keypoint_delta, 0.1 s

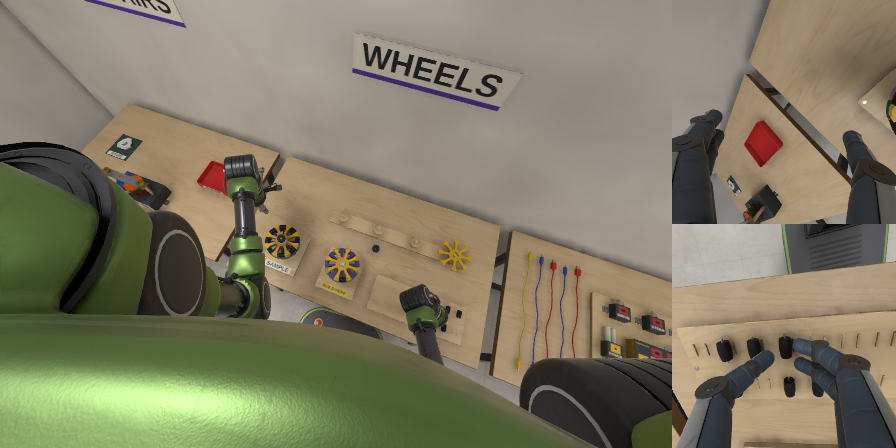R 306 984 74, 6 100 -2, -93 7 37, 20, tips 0 -19 146, 12 18 147, -12 18 147. L -264 817 490, -8 83 55, 12 56 -82, 126, tips 0 75 145, 12 -74 147, -12 -74 147. Base. Camera 1034, 0 91 40, 100 0 0

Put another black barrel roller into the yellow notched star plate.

R500503500505499499496500502t500499500i500501500m500501500 L500500500
